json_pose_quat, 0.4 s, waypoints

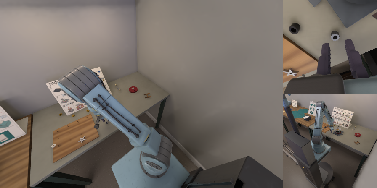R 486 131 845, 0 0 -100, -43 -90 0, 25. Base. Camera 5 135 1512, 57 -44 -70, -61 -79 0
{"arm": {"position": [0.486, 0.131, 0.845], "rotation": [0.003, 0.975, -0.221, 0.000], "gripper": 0.025}, "base": [0.000, 0.000, 0.000]}

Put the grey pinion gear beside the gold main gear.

{"arm": {"position": [0.486, 0.128, 0.815], "rotation": [0.002, 0.971, -0.237, -0.002]}}
